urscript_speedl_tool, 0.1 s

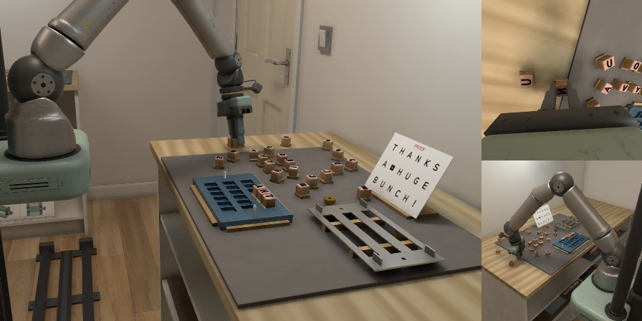R 3 374 1335, 15 96 -22, 58 -27 -77, 19. Base. Camera 411, 1 31 95, 100 -3 0

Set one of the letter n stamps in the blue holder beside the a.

speedl(in_tool([-0.069, 0.150, -0.097, 0.18, -0.19, 0.65]), a=5)
rq_move(255)
set_base([0.000, 0.000, 0.00])
